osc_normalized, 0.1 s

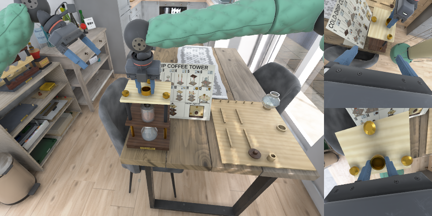R 657 6 296, 17 -3 -98, -17 -98 0, 39. L 735 202 397, -11 -64 -76, -99 17 0, 110. Base. Camera 148 -5 647, 75 -7 -66, -9 -100 0

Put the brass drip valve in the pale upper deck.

[-0.003, -0.003, -0.017, 0.000, 0.000, 0.000, 0.41, 0.000, 0.000, 0.000, 0.000, 0.000, 0.000, -1.00, 0.000, 0.000, 0.000]
